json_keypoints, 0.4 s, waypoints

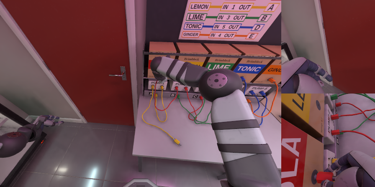R 712 -121 248, 91 21 -36, -16 -64 -75, 0, tips 7 37 101, 12 60 106, 6 37 53, -9 37 48. L 401 411 189, 53 -37 -76, -57 -82 0, 16, tips 13 -19 104, 13 -60 105, 6 -36 63, -8 -34 55. Base. Head 0 45. Camera 133 3 649, 71 0 -71, 0 -100 0
{"right": {"points": [603.1, -146.1, 291.3, 713.6, -114.5, 255.1, 710.4, -127.2, 240.0], "thumb": [7.2, 36.6, 101.1], "index": [12.2, 59.5, 105.8], "middle": [5.7, 37.5, 52.9], "ring": [-8.6, 36.7, 47.7]}, "left": {"points": [337.8, 455.0, 280.5, 391.1, 396.3, 188.7, 411.7, 425.9, 188.8], "thumb": [12.6, -19.3, 104.4], "index": [12.8, -59.8, 105.1], "middle": [5.7, -36.1, 62.6], "ring": [-8.2, -33.8, 55.3]}, "base": [0.0, 0.0, 0.000], "head": [0.001, 0.785]}

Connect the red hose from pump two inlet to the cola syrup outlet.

{"right": {"points": [615.4, -143.7, 297.4, 726.4, -113.0, 262.6, 723.4, -125.7, 247.5], "thumb": [19.7, 72.2, 73.9], "index": [23.8, 7.8, 70.7], "middle": [5.2, 37.7, 53.0], "ring": [-9.2, 36.0, 47.6]}, "left": {"points": [337.7, 454.6, 280.7, 390.9, 395.8, 188.8, 411.5, 425.4, 188.8], "thumb": [12.5, -19.4, 104.4], "index": [12.9, -59.3, 105.1], "middle": [5.6, -36.8, 62.0], "ring": [-8.2, -33.9, 55.6]}, "base": [-0.2, 0.0, 0.000]}
